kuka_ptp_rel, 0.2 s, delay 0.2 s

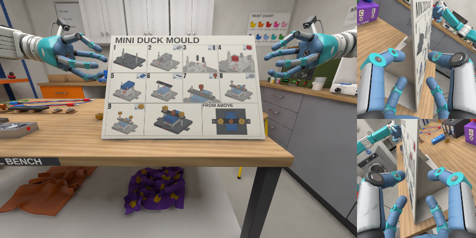R joints 56 58 -34 65 144 -76 88, 573 -266 196, 12 97 -21, 26 -24 -94, 49, tips 0 -31 123, 32 0 123, 0 32 123, -32 0 123. L joints 68 64 -64 71 -13 62 -104, 574 222 191, 13 -97 -21, -25 -23 94, 50, tips 0 32 123, 32 0 123, 0 -32 123, -32 0 123. Torso joints 418. Base. Head 0 20. Camera 170 0 171, 94 0 -34, 0 -100 0

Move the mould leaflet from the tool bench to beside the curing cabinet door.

R: PTP_REL {A1 1.01, A2 -1.84, A3 -0.80, A4 0.91, A5 -1.36, A6 2.37, A7 1.31}
R: GRIP(36.8)
R: SET_thumb({thumb_x 0.0, thumb_y 1.1, thumb_z 0.0})
R: SET_index({index_x -2.4, index_y 0.0, index_z 0.0})
R: SET_middle({middle_x 0.0, middle_y -2.4, middle_z 0.0})
R: SET_ring({ring_x 2.4, ring_y 0.0, ring_z 0.0})
L: PTP_REL {A1 1.07, A2 -2.23, A3 -0.28, A4 -0.75, A5 -0.81, A6 -0.87, A7 0.79}
L: GRIP(37.9)
L: SET_thumb({thumb_x 0.0, thumb_y -2.0, thumb_z 0.0})
L: SET_index({index_x -1.2, index_y 0.0, index_z 0.0})
L: SET_middle({middle_x 0.0, middle_y 2.4, middle_z 0.0})
L: SET_ring({ring_x 1.2, ring_y 0.0, ring_z 0.0})
